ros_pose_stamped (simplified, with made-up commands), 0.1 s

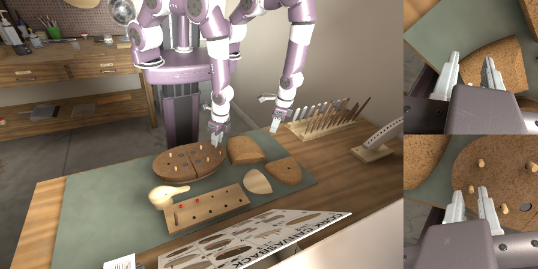R 361 11 102, 0 0 -100, 50 -86 0, 21. L 397 275 137, 0 0 -100, 70 -71 0, 33. Base. Camera 875 -285 644, -69 30 -65, 37 93 4
right_pose: {position: {x: 0.3610, y: 0.0112, z: 0.1015}, orientation: {x: 0.965, y: 0.260, z: -0.001, w: 0.001}}
right_gripper: {position: 0.0206}
left_pose: {position: {x: 0.3970, y: 0.2748, z: 0.1366}, orientation: {x: -0.925, y: -0.380, z: 0.001, w: 0.000}}
left_gripper: {position: 0.0330}
base: {forward: 0.0000, left: 0.0000, turn_left: 0.000}

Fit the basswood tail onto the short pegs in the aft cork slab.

right_pose: {position: {x: 0.3613, y: 0.0095, z: 0.1015}, orientation: {x: 0.965, y: 0.260, z: -0.001, w: 0.001}}
left_pose: {position: {x: 0.3972, y: 0.2730, z: 0.1370}, orientation: {x: -0.925, y: -0.380, z: 0.000, w: 0.001}}
base: {forward: -0.0001, left: 0.0053, turn_left: 0.002}
